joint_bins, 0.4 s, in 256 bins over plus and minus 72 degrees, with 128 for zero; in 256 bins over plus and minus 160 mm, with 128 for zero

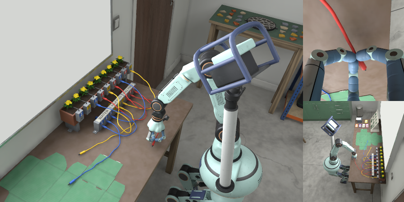R joints -12 8 131 11 30 -131, 311 104 31, -3 13 -99, -69 72 12, 1, tips 0 -3 133, 10 8 133, -8 5 131. Torso joints 137. Base. Camera -55 1090 1228, 29 -70 -65, -89 -44 8

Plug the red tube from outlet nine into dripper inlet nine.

131 124 120 138 142 119 0 128 128 128 128 128 128 128 128 128 128 128 128 128
